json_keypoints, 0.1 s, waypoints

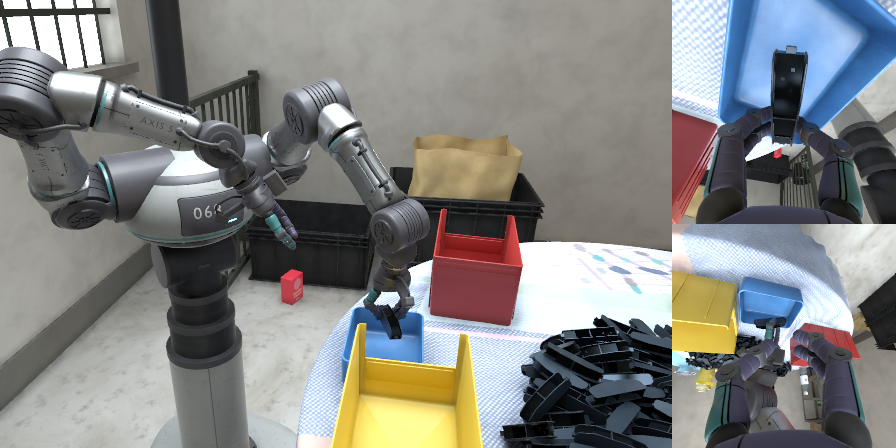R 279 49 210, 22 48 -85, -91 41 0, 15, tips 0 -13 96, 8 13 97, -8 13 97. L 366 171 80, -19 8 -98, -42 -91 0, 12, tips 0 12 95, 8 -11 96, -8 -11 96. Camera 868 -291 527, -74 54 -40, 58 81 1
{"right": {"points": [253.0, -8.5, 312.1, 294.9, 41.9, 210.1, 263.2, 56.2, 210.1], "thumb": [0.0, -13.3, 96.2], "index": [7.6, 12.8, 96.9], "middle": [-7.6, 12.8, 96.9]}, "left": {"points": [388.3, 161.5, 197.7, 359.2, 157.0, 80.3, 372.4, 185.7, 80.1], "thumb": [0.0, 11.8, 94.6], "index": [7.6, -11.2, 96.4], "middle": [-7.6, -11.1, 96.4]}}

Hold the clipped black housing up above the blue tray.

{"right": {"points": [256.5, -4.0, 307.9, 298.7, 51.0, 208.3, 265.3, 63.4, 207.4], "thumb": [0.0, -13.8, 95.9], "index": [7.6, 13.0, 97.3], "middle": [-7.6, 13.0, 97.3]}, "left": {"points": [389.3, 164.5, 205.8, 362.4, 162.5, 88.4, 369.3, 182.1, 88.3], "thumb": [0.0, -16.2, 74.6], "index": [7.6, 13.0, 81.4], "middle": [-7.6, 13.1, 81.4]}}
